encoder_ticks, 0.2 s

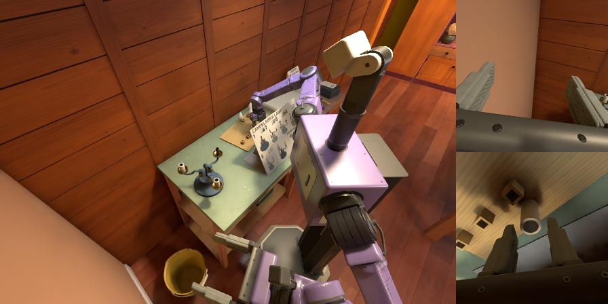R joints 63 115 81 99 85 72 24, 221 -603 73, -7 16 -98, -92 -39 0, 40. L joints 145 120 77 138 80 55 -17, 432 364 546, 94 -34 -7, -35 -93 -13, 94. Torso joints 835. Base. Camera 380 496 1001, 3 -69 -72, -100 -1 -4
2760,3352,2966,3179,3019,2870,2324,40,3695,3410,2926,3613,2953,2673,1855,94,835,0,0,2048

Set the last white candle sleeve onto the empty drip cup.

2768,3320,2925,3154,3027,2831,2334,40,3695,3411,2926,3613,2953,2673,1855,94,835,0,0,2048
